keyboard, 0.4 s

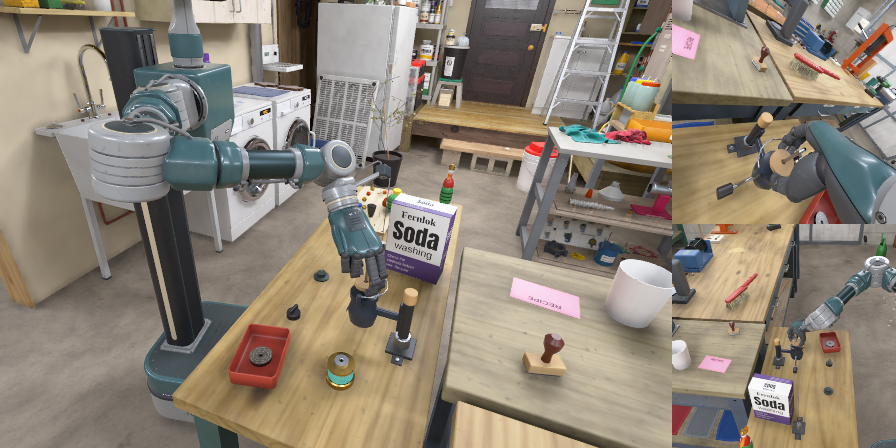R 74 422 553, 8 100 -1, 41 -5 -91, 35, tips 16 27 124, 23 77 125, 6 78 125, -10 43 56, -22 41 51. Camera 558, 2 49 87, 100 -5 0

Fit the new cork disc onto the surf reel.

> r7 q1 z6 thumb -2 -8 1 index 0 6 0 middle 1 7 0 ring 0 -1 0
